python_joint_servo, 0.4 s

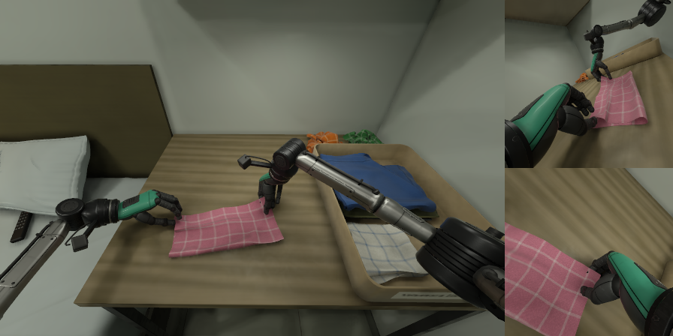R joints 63 24 -62 84 53 -81 42, 533 -40 799, -40 6 -92, 91 18 -38, 11, tips 15 33 125, 22 59 124, 5 59 125, -12 59 122, -28 61 109. L joints 14 41 -5 88 112 -67 -68, 484 221 811, 9 -60 -80, -47 68 -57, 9, tips 16 -35 124, 20 -59 125, 3 -59 124, -13 -58 121, -28 -59 109. Torso joints 225. Base. Head 0 32. Camera 154 0 1284, 76 0 -65, 0 -100 0
right.servo_j([1.104, 0.428, -1.081, 1.466, 0.923, -1.416, 0.740])
right.gripper.move(0.011)
right.move_thumb(0.015, 0.033, 0.125)
right.move_index(0.022, 0.059, 0.124)
right.move_middle(0.005, 0.059, 0.125)
right.move_ring(-0.012, 0.059, 0.122)
right.move_little(-0.028, 0.061, 0.109)
left.servo_j([0.237, 0.718, -0.090, 1.544, 1.961, -1.161, -1.195])
left.gripper.move(0.009)
left.move_thumb(0.016, -0.035, 0.124)
left.move_index(0.020, -0.059, 0.125)
left.move_middle(0.003, -0.059, 0.124)
left.move_ring(-0.013, -0.058, 0.121)
left.move_little(-0.028, -0.059, 0.109)
torso.move(0.225)
base.move(0.000, 0.000, 0.000)
head.move(0.000, 0.561)

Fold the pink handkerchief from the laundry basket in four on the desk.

right.servo_j([1.137, 0.388, -1.073, 1.383, 0.932, -1.410, 0.696])
right.gripper.move(0.025)
right.move_thumb(0.015, 0.028, 0.125)
right.move_index(0.021, 0.065, 0.125)
right.move_middle(0.005, 0.066, 0.125)
right.move_ring(-0.012, 0.066, 0.122)
right.move_little(-0.028, 0.068, 0.109)
left.servo_j([0.231, 0.747, -0.045, 1.509, 1.996, -1.216, -1.218])
left.gripper.move(0.021)
left.move_thumb(0.015, -0.030, 0.124)
left.move_index(0.021, -0.064, 0.126)
left.move_middle(0.004, -0.064, 0.125)
left.move_ring(-0.013, -0.065, 0.122)
left.move_little(-0.028, -0.066, 0.109)
